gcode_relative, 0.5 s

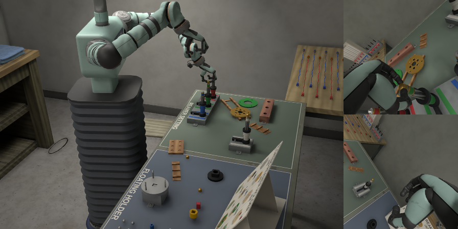R 456 -334 1392, 0 0 -100, 100 0 0, 14, tips 14 21 91, 14 58 92, 5 36 62. L 508 111 1066, 0 0 -100, -100 4 0, 4, tips 14 -26 90, 16 -48 91, 6 -36 62. Base. Camera 509 -1816 1952, -9 87 -49, 100 9 -3

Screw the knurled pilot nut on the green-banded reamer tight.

T1 G91 G1 X-0.1 Y0.5 Z0.1 A0.0 B0.0 C0.0 S14.5
T2 G91 G1 X-1.0 Y0.3 Z-1.1 A0.0 B0.2 C-37.1 S0.0
T2 M100 (thumb) 1.6 -9.0 -4.3
T2 M100 (index) 1.6 7.2 -4.4
T2 M100 (middle) 0.1 -0.1 -3.8
